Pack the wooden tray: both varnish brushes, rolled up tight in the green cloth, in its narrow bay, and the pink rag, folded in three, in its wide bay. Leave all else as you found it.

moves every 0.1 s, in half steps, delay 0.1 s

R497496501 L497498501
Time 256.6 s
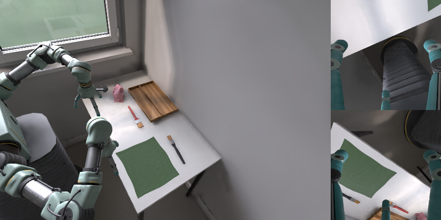C547 R455698348500600500437500577142t500418647i571541647m429541647e447663283 L418692424500600500563500422142t500582647i571459647m429459647e360639464

B502497500
B507490498
B515480496
B522470495
B529461494
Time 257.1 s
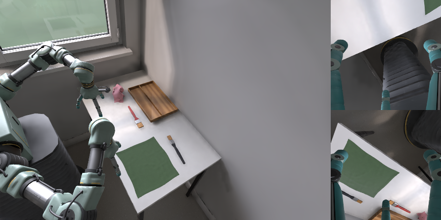C547 R460697346500600500437500578142t500418647i571541647m429541647e452663281 L424691423500600500563500422142t500582647i571459647m429459647e366639463

L505500496 B534454492
R500500496 B538449491
B540446490
B541444490
B541444490
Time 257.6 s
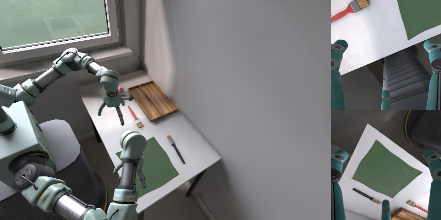C547 R491698334500600500440500580142t500418647i571541647m429541647e477663270 L456692411500600500560500420142t500582647i571459647m429459647e396639454

B539447491
B535452492
B530459493
B525468494
B518477496
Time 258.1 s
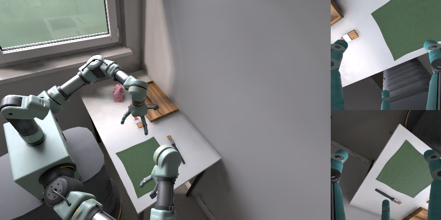C547 R518698322499600500442500581142t500418647i571541647m429541647e505663257 L485692400499600500558501419142t500582647i571459647m429459647e429639444

B510487498
hold
hold
hold
hold
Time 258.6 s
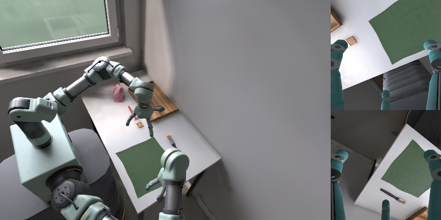C547 R524697319500600500442500582142t500418647i571541647m429541647e512663254 L492691398500600500558500418142t500582647i571459647m429459647e438639442

hold
hold
hold
hold
hold
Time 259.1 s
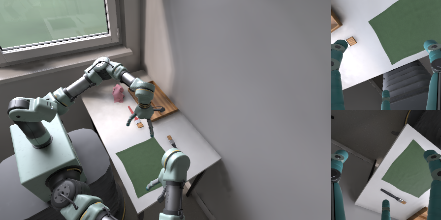C547 R525698319500600500443500582142t500418647i571541647m429541647e512663254 L493692397500600500558500418142t500582647i571459647m429459647e438639441

hold
hold
hold
R500502516500492500500t500508500i493496500m507496500 L493504512500492500500t500492500i493504500m507504500
R503508534500482500500t500512500i490494500m510494500 L486512527500482500500t500488500i489506500m511506500
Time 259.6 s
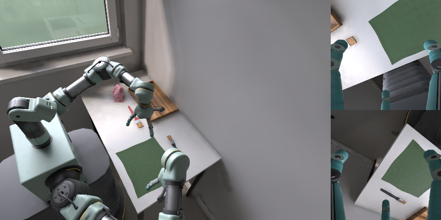C547 R525698319500600500442500582142t500418647i571541647m429541647e512663254 L493692398500600500558500418142t500582647i571459647m429459647e438639441

R510518565500468500500t500511500i490494500m510494500 L476524551500464500500t500489500i490506500m510506500
R515526587500456500500t500509499i491495499m509495499 L467534569500452500500t500491500i491505500m509505500
R518532605500446500500t500506500i491495500m509495500 L462542582500442500500t500494500i490506500m510506500
R520536613501440498500t500505500i490495500m509495500 L460546588500438500500t500495500i490506500m510506500
R521536616501438498500t500505500i490494500m510494500 L459546590500434500500t500495500i491505500m509505500
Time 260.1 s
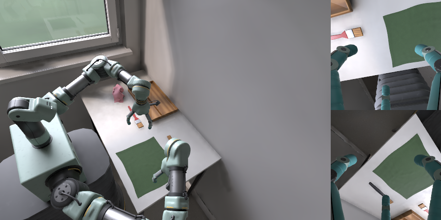C547 R528703335499600500422500562112t500434647i555532647m445532647e518663266 L488698410500600500579500439112t500566647i554469647m446469647e432643451

R523536617501438498500t500507500i490494500m510494500 L456546591500434500500t500493500i490506500m510506500
R523536617501438498500t500508500i490494500m510494500 L456546591500434500500t500492500i490506500m510506500
R523538617501438498500t500508500i490494500m510494500 L458548592500434500500t500492500i490506500m510506500
R521538616501438498500t500508500i491495500m509495500 L459548590500434500500t500492500i491505500m509505500
R521538616501438498500t500508500i496497500m504498500 L459548590500434500500t500491500i496502500m504502500
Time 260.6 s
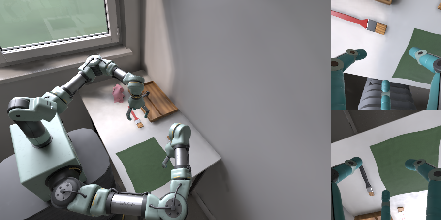C547 R533712360500600499402500520083t500445647i540523647m460523647e524663289 L480709430500600499599500485083t500555647i540477647m460477647e420652464

R523536617501438498500t500509500i497498500m503498500 L458546592500434500500t500491500i496502500m504502500
R523536617501438498500i499500500m501500500 L458546592502434501500t500490500
R521534611501442498500t500507499i487493497m513493497 L459544587502436501500t500493499i488507498m512507498
R519534603503446499500t500503500i499500500m501499500 L463542580502442501500t500497500i499500500m501500500
R516526582503456499500t500507499i493496498m507495498 L470534564501452498500t500498500
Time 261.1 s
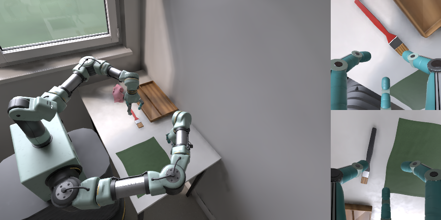C547 R539720385500600499403500475062t500456646i531518646m468519646e525665314 L471719449500600500594501533061t500542647i531482646m469482646e406661474

R512518561503466499500t500502500i505503501m495503501 L479524546501466498500t500499500
R505508534501480498500 L487512525501480498500i503499500m497499500
hold
hold
hold
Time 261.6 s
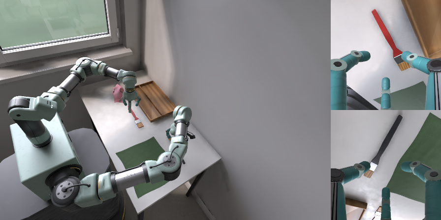C547 R541724396500600500410500456065t500459646i535520647m465520647e522666327 L468724458501600500586500552066t500541647i535480647m465480647e399665477

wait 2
R498496496 L498496496
L499494495
hold
R498496496
hold
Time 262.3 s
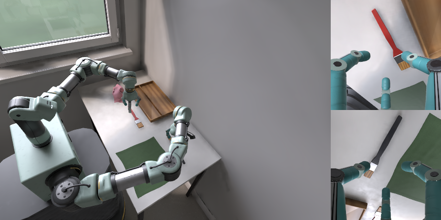C547 R541724395500600500410500456065t500459646i535520647m465521647e522666327 L468724457501600500586500552066t500541647i536480647m464480647e400665477

hold
R501516498 L501514498
R504536500500502500500 L503536499
R509568501 L507568500
R513586501500502500500 L512586500
R512590500 L512590500
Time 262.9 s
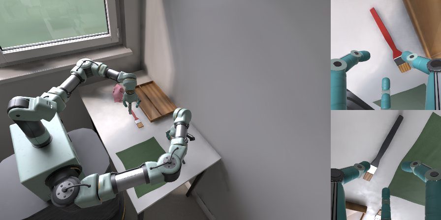C547 R541729395500600500410500457065t500459646i535520647m465521647e522670327 L468729457500600500586500552066t500541647i536480647m464480647e400668477

R507580500 L507580500500502500500
R503562499 L501564498
R499550497 L498550499
R498538496 L498538499
R498530496 L498528499
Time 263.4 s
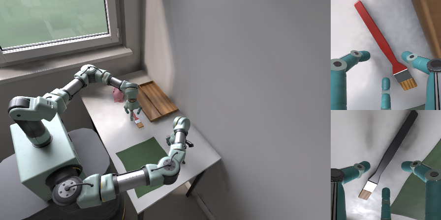C547 R543746396500600500410500457065t500459646i535520647m465521647e522680329 L470746457500600500586500551066t500541647i536480647m464480647e402678477

R499516497 L499516497
R499508497
hold
L498508499
Li499499501
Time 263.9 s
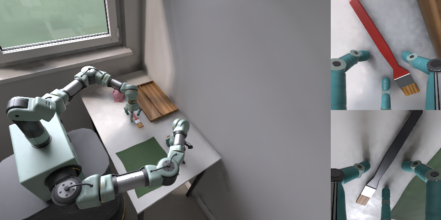C547 R543749396500600500410500457066t500459646i535520646m465521646e522682329 L470749457500600500586500551066t500541647i536480646m465480646e403680476

Rt500504501i497498501m503498501 Lt500496500i496501501m503502501
R500502496t500511500i490494500m510494500 L497502501500498500500t500488500i490505500m510506500
R501498494t500512500 L497498501t500488500
R503498495t500512500i489494500m511494500 L498498503t500488500i489505500m511506500
Rt500512500i490494500m510494500 L499498502t500488500i490505500m511506500
Rt500512500i490494500m510494500 L500498500t500501500i490506500m501501500
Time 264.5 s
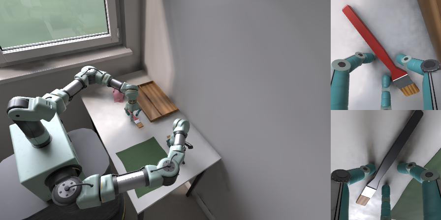C547 R544749395500600500410500457044t500471647i527515646m473515646e522682328 L470749458500600500586500552046t500529647i528484646m473484646e403680476

R499498497t500511500i490494500m510494500 Li490507500m498500500
Rt500502499i499499499m501499499 Li489508499
R501500498t500505496i497496497m502496497 L500500500t500491498i499502498m506504498
R501500498t500508495i495493495m505493495 Lt500486497i500501498m511507497
Rt500510496i493492496m507492496 L502498501t500483495i499502497m514509495
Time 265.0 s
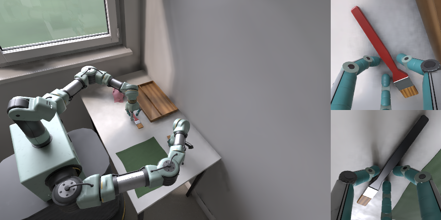C547 R544749395500600500410500457029t500478647i519513646m481513646e522682328 L470748458500600500586500552038t500530647i517489647m474485647e403680476

R501496498t500509497i494493497m506493497 Lt500487496i496505497m509510496
Ri497493498m503493498 Li496508497m504510497
R500498500i496495497m504495497 L501498498i497508498m501511498
R500498500 Li498508498
R500498500 L503498499
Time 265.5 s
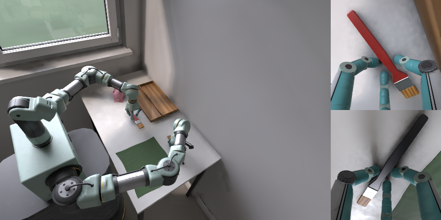C547 R544749395500600500410500457024t500478647i515511644m485511644e522682329 L471749458500600500586500552031t500527647i516487645m482486645e403680476

R501498498
Li500508499m501511498
R501498498t500509496i497495498m502494498 L500498500
hold
Li501509499
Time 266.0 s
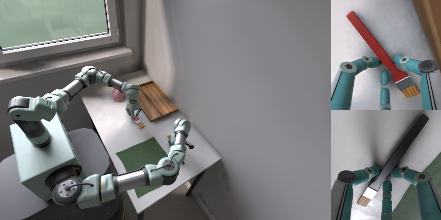C547 R545749396500600500410500457023t500478647i514511644m485511644e522682329 L471748459500600500586500552032t500527647i516487645m481487646e403680476

R498498499
R498494499 L499496497
R498482499i498494498 L499484497
R498464499 L499466497
R498438496 L500438496
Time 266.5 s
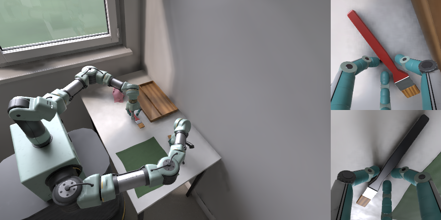C547 R545748396500600500410500457023t500478647i514511644m485511644e522681329 L471748459500600500586500552032t500528647i517488645m481487646e403680476

R494420491500498500500 L502420489500498500500
R486414477500496500500 L512418470
R475420461500494500500t500510496i498494499m502493499 L523428444500496500500
R464436443500490500500 L536450414500496500500
R459450433500488500500 L545468396500496500500e577498465
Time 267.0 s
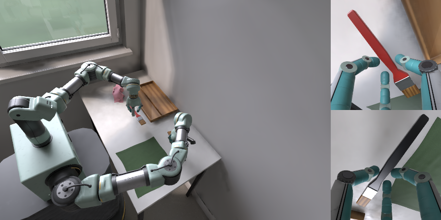C547 R543732392501600500411501455023t500478647i514511644m485511644e523672325 L474733453500600500585500553032t500528647i517488645m481487646e405672475

R454460425499488502500 L549480385500494500500
R453464424499488502500 L550486383500494500500
R453466424499488502500 L550486383500494500500
R451466426499488502500e503492429 L547486384500494500500i501508498m500509498
R454468430499488502500 L547486388500494500500
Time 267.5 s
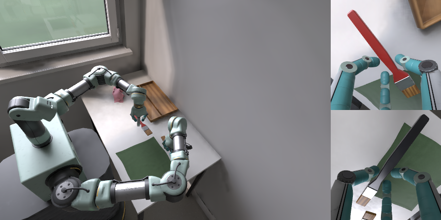C547 R534724378501600500415500448023t500478647i514511645m485511645e526666308 L483729431500600500583500556032t500528647i517488645m481487646e422671467

R456470433500488500500i499493498 L543488395
R465474446500490500500 L535490416498496499500
R473480460 L524490437
R483488478499496502500 L513494468
L504496486
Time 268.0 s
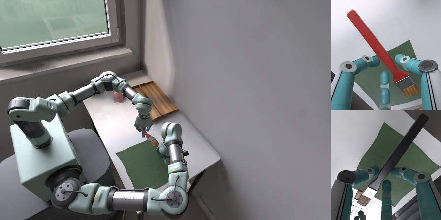C547 R526719364501600500419501441023t500478647i515511644m485511645e525664295 L493727409500600500581500559032t500528647i517488645m481487645e437670454

hold
Lt500486495
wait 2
Rm501493498
R496496502 L496498502
L495498504
hold
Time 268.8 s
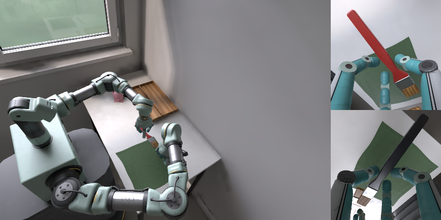C547 R525718364500600500419500441023t500477647i515511644m485511645e525664294 L493727409500600499581500559032t500528647i517488645m481487645e438670453

hold
Ri500494499
hold
hold
B498496499
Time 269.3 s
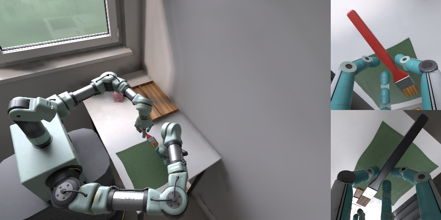C547 R525718364500600500419500441024t500477647i515511645m485511645e525664294 L493727409500600499581500559032t500528647i517488645m481487645e438670453

B494486495
B487471490
R499496490 B481458485
B477450483
B477449482
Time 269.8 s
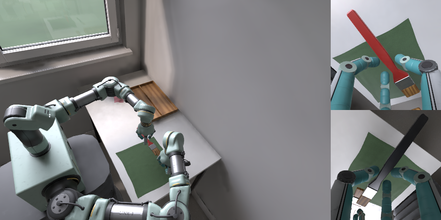C547 R528718347500600499418500443024t500477647i515511645m485511645e526664280 L497727393500600499583500556032t500528647i517488645m481487645e443670442

B480455485
B485467488
B492483494
Rm500492498
hold
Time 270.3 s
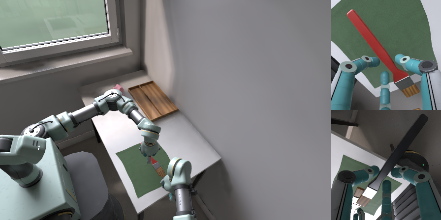C547 R532718322500600500415500447024t500477647i515511645m485511644e527664254 L503727369500600500585500553032t500528647i517488645m481487645e451670419

L496498502500500500500
hold
Rt500510496i496495497m504496497
hold
hold
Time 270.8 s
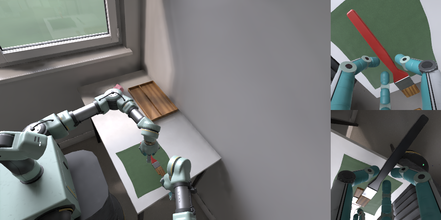C547 R532718323500600500415500447023t500477647i514511644m485511644e527664253 L503727370500600500585500553032t500528647i517488645m481487645e451670418

hold
hold
hold
hold
Ri497495498m502494499 L497514498500502500500
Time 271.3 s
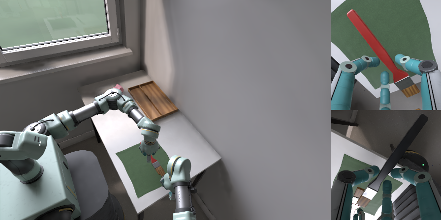C547 R532718323500600500416500446023t500477647i514511644m486511644e527664253 L503727370500600500585500553032t500528647i517488645m481487645e451670418

L497534498
L497560498500504500500
L498574496500506500500
L498572496
L498564496501504498500
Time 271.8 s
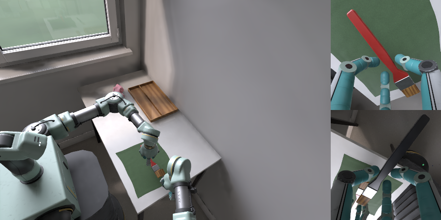C547 R532718323500600500416500447023t500477647i514511644m485511644e527664253 L503737370499600500586501551032t500528647i517488645m481487645e452676418

L498552499
L498544499t500489496i500504499m501505499
L497528501t500496499i500502500m500502500
Lt500501500i501500500m499500500
Lt500502500i502499500m498500500
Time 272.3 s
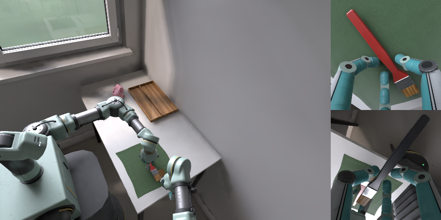C547 R532718323500600500416500447023t500477647i514511644m485511644e527664253 L503748370500600500587500550032t500528648i517487645m482486646e452683418

Lt500503500i503499500m496499500
Lt500504500i504498500m495498500
Lt500506499i509496501m492497500
Ri498494498m503493497 Lt500503499i509497501m493497501
hold
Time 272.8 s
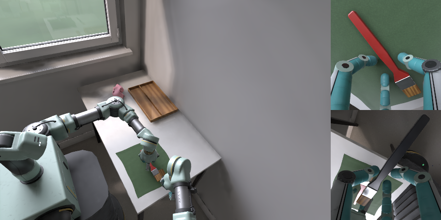C547 R532718323500600500416500447023t500477647i514511644m485511644e527664253 L503748369500600500587500550046t500535647i523484645m475484646e452684418

Lt500499500i504499501
Ri497495498m503496498 Lt500499500m498500500
hold
Li501500500
hold
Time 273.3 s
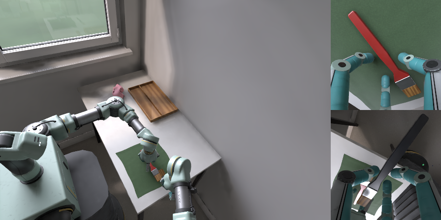C547 R532718323500600500416500447023t500477647i514511644m486511644e527664253 L503748370500600500587500550052t500534647i529483647m471483646e452684418

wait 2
L497494501
L497480501
R496498502 L498460503499502502500t500495500i497502500m503502500
R490502513 L497438520496510502500t500494500i496502500m504503500
R481506528 L497426540493522503500t500494500i496502500
R466514552500498500500 L498438572487540506500i496502500m504502500
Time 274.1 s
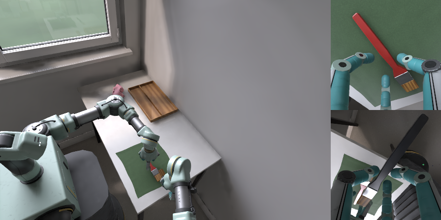C547 R531718324500600500415500447023t500477647i514511644m486511644e527664254 L503743370500600500588501548047t500531647i527484646m473484646e452680418

R454520572500496500500i496496498m502494498 L497460597483556508500t500496499i496502499m504502499
R444526588 L499482614481566512500t500499500i498501500m502501500
R439530596501496498500 L498488618479570511500
R437532600i497495498m503495498 L499488617480570509500
R437532600501496498500 L500488615480570509500
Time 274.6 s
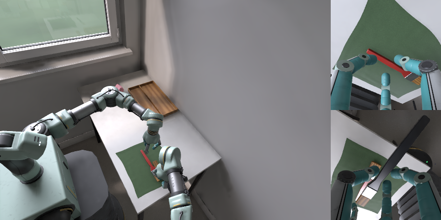C547 R522723339500600500417500445023t500478647i513511644m486511644e528667269 L503735390491599490599510511038t500527647i523486646m476486646e445672426

R436534597 L500488612482570510500
R437538595 L500488608482566510500
R441542588502498501500 L500490589486556508500
R447540583 L499492567490542505500
R459534564 L499494537493526503500
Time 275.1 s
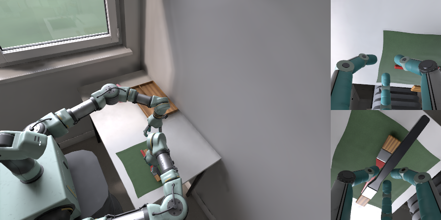C547 R509732360500600500418500443023t500478647i513511644m486511644e525672292 L503733413477596484591516462038t500527647i523486646m476486646e446667424

R469524547
R481512524
hold
R497498501
hold
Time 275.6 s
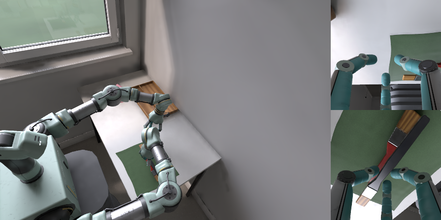C547 R503737370500600500418500443023t500478647i513511644m486511644e522676302 L503732418473595483586515451038t500527647i523486646m476486646e448667421

hold
R499498497
hold
R500498496 L496498495
R500498496
L496498495
hold
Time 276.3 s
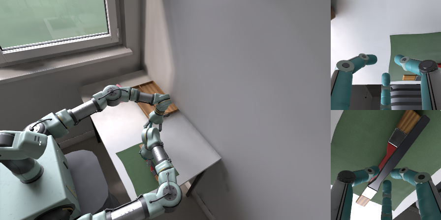C547 R504737370500600500418500443023t500478647i513511644m486511644e522676302 L503732418474595484586516451038t500527647i523486646m476486646e448667421

hold
R500508496500498500500
R500520496500496500500
R500530496500494500500
R500532496
R499528497
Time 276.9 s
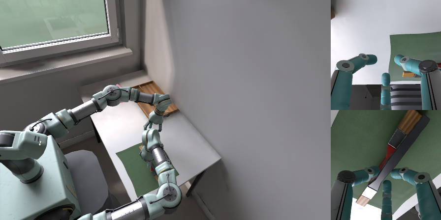C547 R504741369500600500419500441023t500478647i513511644m486511644e522678301 L503732418474595484586516451038t500527647i523486646m476486646e448667421

R499526497t500507498i498496499m503496499
Rt500502499i499499499m501499499
R498508499t500499500i501500500m499500500
Rt500498500i502501500m498501500
R498498499t500497499i503502500m497501500
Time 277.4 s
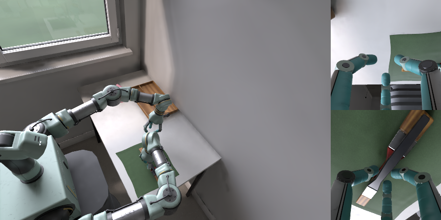C547 R504746369500600500420500441025t500476647i514512644m485512644e522682301 L503732418474595484586516451038t500527647i523486646m476486646e448667421

Rt500496499i504502500m496502500
Rt500493500i509503502m491504502
Ri510503502m491503502
Ri509502502m492502502
hold
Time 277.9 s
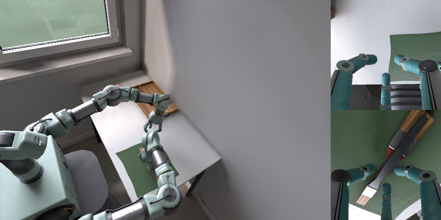C547 R504746369500600500420500441042t500469647i523515646m476515646e522682301 L503732418474595484586516451038t500527647i523486646m476486646e448667421

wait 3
Ri501500500m499500500
hold
hold
R499494497
R499480497
R501462498500498500500t500505499i497498500m503498500
R509442496499490502500m504498500 L499498495
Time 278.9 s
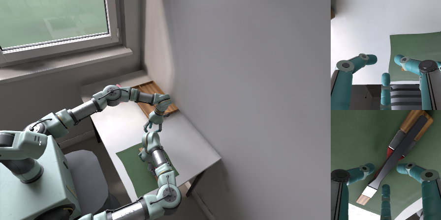C547 R504745369500600500420500441047t500468647i527516646m473516646e522681301 L503732418473595484586516451038t500527647i523486646m476486646e448667421

R524432491499480506500t500504500i496498500 L502500489
R550446484500462512500t500503499i496498499m504498499 L506504483
R570472477499448518500t500501500i499499500m501500500 L510506476
R584494474498438522500t500503499i497498499m504498499 L513508471
R587502473498434522500t500498501i501501501m499500501 L514508469
